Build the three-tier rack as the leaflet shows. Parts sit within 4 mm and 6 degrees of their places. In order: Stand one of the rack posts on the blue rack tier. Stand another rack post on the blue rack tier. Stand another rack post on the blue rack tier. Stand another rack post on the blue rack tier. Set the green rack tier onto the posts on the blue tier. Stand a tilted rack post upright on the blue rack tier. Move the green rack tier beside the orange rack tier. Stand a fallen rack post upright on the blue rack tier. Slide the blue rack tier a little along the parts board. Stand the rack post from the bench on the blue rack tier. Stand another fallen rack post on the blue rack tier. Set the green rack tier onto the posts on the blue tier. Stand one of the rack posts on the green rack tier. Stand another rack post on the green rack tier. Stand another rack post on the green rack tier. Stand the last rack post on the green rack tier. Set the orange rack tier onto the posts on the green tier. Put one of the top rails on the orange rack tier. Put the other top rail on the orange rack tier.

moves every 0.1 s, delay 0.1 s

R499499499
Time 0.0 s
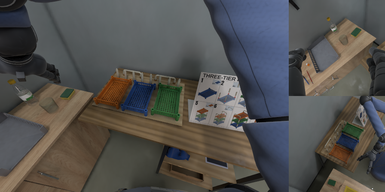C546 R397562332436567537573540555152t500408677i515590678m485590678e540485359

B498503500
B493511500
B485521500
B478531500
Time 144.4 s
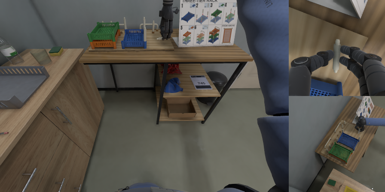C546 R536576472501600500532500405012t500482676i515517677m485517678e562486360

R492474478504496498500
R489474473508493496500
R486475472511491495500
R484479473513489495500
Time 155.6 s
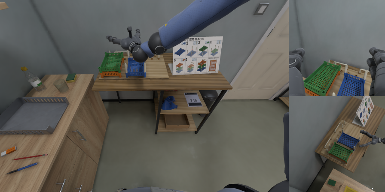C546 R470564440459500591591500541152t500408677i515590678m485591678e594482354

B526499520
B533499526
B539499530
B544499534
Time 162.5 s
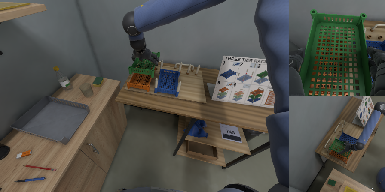C546 R504606442515575564597500477146t500415677i515583679m485583678e583493362

R548486486499498499500m500482504e553494482
R551497486500498499500t500522504i500483503e554501482
R551504486e553507483
R549507485t500522505e551509483
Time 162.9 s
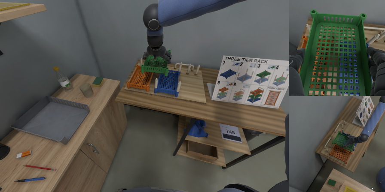C546 R525601437513575564598500480146t500414677i515582678m485583678e604489354

R543507487e544510484
R537506488t500521505i500484504m500484504e538510485
R528504491t500520505i500485504m500485504e529509488
R519502494i500486503e521507491
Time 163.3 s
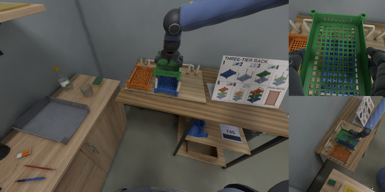C546 R543605432513576564598500480146t500414677i515582678m485583678e622492347

R508501497e511505496
R501499498e505503499
Re503502500
hold
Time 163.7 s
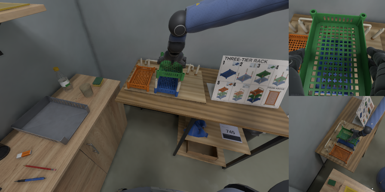C546 R547606431514576564598500480146t500414677i515582678m485583678e627493344

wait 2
R498498499
hold
R498498499500499500500
hold
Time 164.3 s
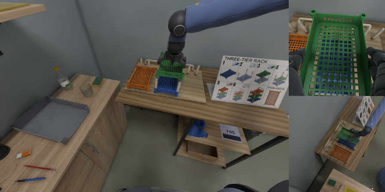C546 R547606431514576564598499480146t500414677i515582678m485583678e627493345

hold
R499501500500503500500
R498504500500505500500
R498506500
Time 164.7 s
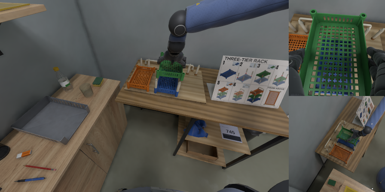C546 R547606431514576564598500479146t500414677i515582678m485583678e627494345

R499506500500501500500
R500507499
R499507498
R499507498
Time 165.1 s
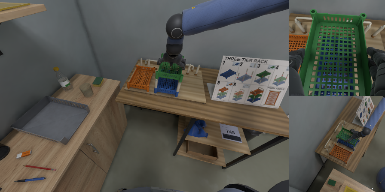C546 R547610432516576563597500476146t500414677i515582678m485583678e625495347

R499506499
R499503499
hold
hold
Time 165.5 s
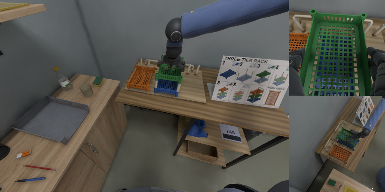C546 R547613431516576563597500476146t500414677i515582678m485583678e625497348

R499500499t500515504i500490503m500489503
Rt500505501i500497501m500496501
R499499499t500499500i500501500m500501500
Rt500498500i500502500m500502500
Rt500497500i500503500m500503500
Rt500497501i500504501m500503501
Rt500496501i500505500m500504501
Rt500498501m500503501
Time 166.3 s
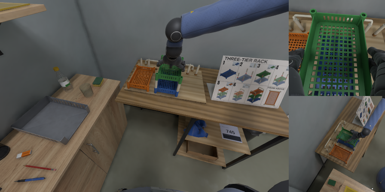C546 R547613432516576563597500476152t500409676i515587678m485588677e625497348

hold
Rt500502500
hold
Rt500502500m500498501
hold
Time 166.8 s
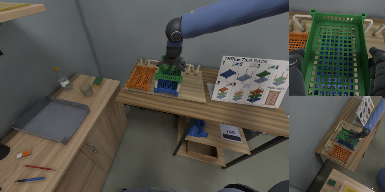C546 R547613432516576563597500476152t500408677i515590678m485593678e625497348

R499497499m500497501
R499489499e501495497
R499480499
R498473498
R499470498m500500499
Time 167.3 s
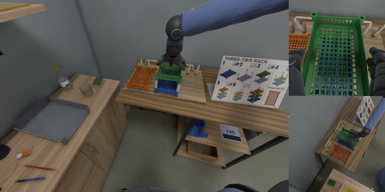C546 R547609431516576563597500476152t500409677i515590678m485590679e625494346

R500464500t500499500
R503461502e507484486
R514468506m500501500
R525479510501499499500t500505500i500496500m500495500
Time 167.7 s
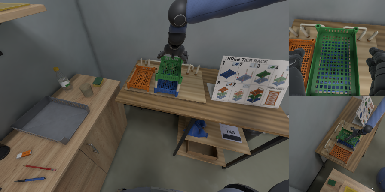C546 R548595432516576563597500476152t500408676i515590678m485590678e627488342

R532491514502499500500t500513500i500488500m500487500
R534498515502499500500i500488500
R535501515502499499500t500510500i500489500m500489500e529515486
R534500514502499499500t500507500i500489500m500489500e527514485
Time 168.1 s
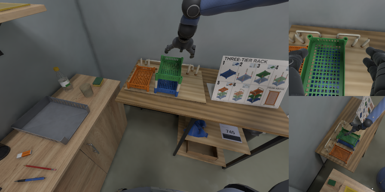C546 R561590438515575565597500477138t500419677i515580679m485579678e638490335

R533499514502499500500t500506500i500489500m500488500e527515485
R534500515503499500500t500506500i500489500m500489500e529519485
R535501515t500507500i500489500m500488500e532530487
R535501514502499500500t500508500i500489500m500488500e531534487
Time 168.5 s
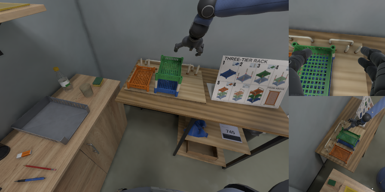C546 R575590445514573567598500479117t500427677i515567678m485566678e649495329

R535500515502498499500t500508500i500489500m500488500
R534500515503498499500t500509500i500489500m500488500
R533502514503499500500t500509500i500489500m500488500
R533506513503499500500t500509500i500488500m500488500
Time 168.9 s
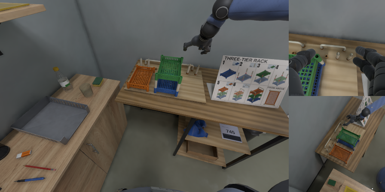C546 R591591452513571569598500481094t500436677i515554678m485551678e659505323

R528511511504498499500t500509500i500488500m500488500e518519487
R523515508504498499500t500509500i500488500m500488500e516517488
R516516505504498500500t500510500i500488500m500488500
R511517503504497500500t500511500i500487500m500488500
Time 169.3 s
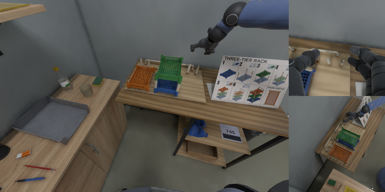C546 R603596458512568572599500483069t500447677i515540678m485537678e666512318

R508520501504497499500t500512500i500489500m500495500e514527492
R506521500504498499500t500512500i500494500m500495500e515532491
R505522499504498500500t500513500i500497500m500498500
R504522499504497500500t500505500i500498500m500499500
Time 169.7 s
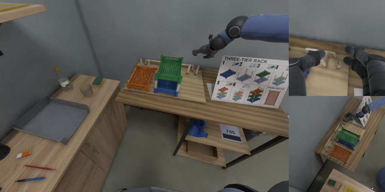C546 R608605459510564576599500487044t500461677i515527679m485528678e671522315

R503522498504497500500t500506498i500494498m500494498
R503521498504498500500t500504500i500499500m500499500
R503520499504498499500t500506499i500497499m500496499
R503517499503498499500t500511497i500494498m500494498
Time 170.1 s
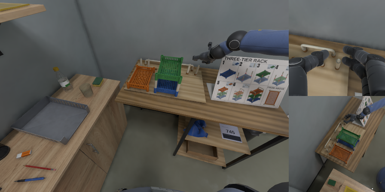C546 R610615459508560579600500490031t500470676i515523678m485523677e675530312

R501509499502498500500t500501500i500501500m500501500
Ri500504501m500504501
Rt500496502
hold
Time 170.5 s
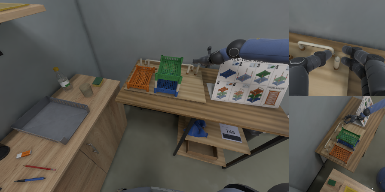C546 R611620459506558581600500492026t500474676i515523677m485523677e676533311

R499500499i500501500
R500507500
R500515501
R500520502e497506506
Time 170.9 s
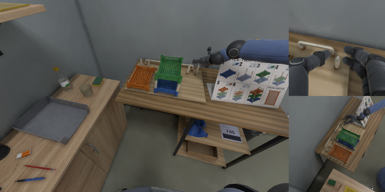C546 R611622460506558581600500493030t500473677i515526678m485525678e676534311

R500521502501500500500t500504500i500496500m500496500
R500519501t500512500i500488500m500489500
R500516500t500512500m500488500
R500508500t500502499i500498499m500498499
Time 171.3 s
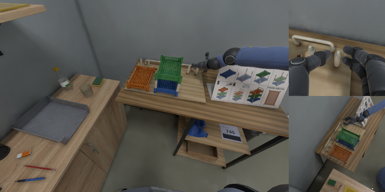C546 R611631461506558581600500492022t500477677i515522678m485522678e675537313

Rt500505498i500497499m500496499
Rt500508496i500494497m500494497
Rt500510497i500493498m500493498
Rt500508497
